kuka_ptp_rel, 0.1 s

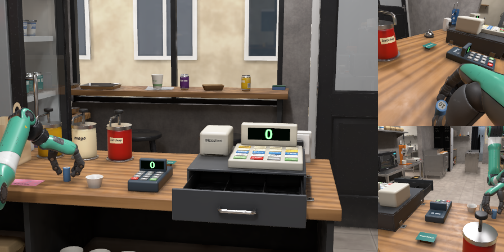R joints -100 12 108 -34 -91 82, 86 603 27, -12 40 -91, 96 29 0, 31, tips 21 32 153, 29 84 154, 6 84 154. Camera 899 -1209 519, -19 97 -17, 98 19 0

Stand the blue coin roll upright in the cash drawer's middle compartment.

GRIP(24.5)
SET_thumb({thumb_x 0.6, thumb_y 2.4, thumb_z -0.1})
SET_index({index_x 0.0, index_y -0.9, index_z 0.1})
SET_middle({middle_x 0.0, middle_y -2.0, middle_z 0.1})
